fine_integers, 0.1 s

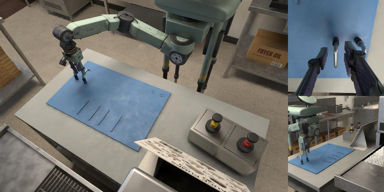R 590 -443 1007, 0 0 -100, 2 -100 0, 34. Base. Camera 1031 275 1774, -49 -33 -81, -50 86 -5
58992,-44263,100696,-31407,-375,-13,3405,0,0,0

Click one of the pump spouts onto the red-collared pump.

59097,-44168,98096,-31408,-238,-13,3406,-1,15,-2
